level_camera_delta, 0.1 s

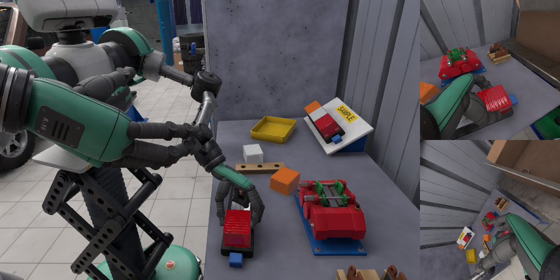R -73 105 316, 47 14 87, 66 60 -45, 96, tips 15 -12 123, 21 106 124, 4 106 125, -13 107 122, -28 104 102. L 30 453 466, -8 86 -51, -98 2 18, 53, tips 16 -14 125, 23 -82 125, 6 -81 125, -10 -43 56, -22 -41 51. Base. Camera 513, -3 45 89, 100 8 0

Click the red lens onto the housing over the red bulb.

R501500499t500500500i500500500r500500500 L500507500501500500485t503456486i498523495m499523493r500500500l501500500 B500500500
